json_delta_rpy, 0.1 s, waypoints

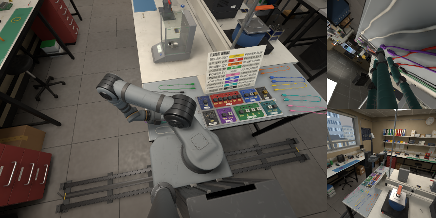R 333 13 913, 0 -89 -45, 0 45 -89, 33. Base. Camera 3 158 1697, 46 -8 -89, -17 -98 0

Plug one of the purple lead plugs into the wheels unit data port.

{"arm": {"position": {"x": 0.5, "y": -34.4, "z": -11.7}, "rotation": {"roll": 0.1, "pitch": 0.0, "yaw": -0.9}}, "base": {"forward": 0.0, "left": 0.2, "turn_left": 0.0}}
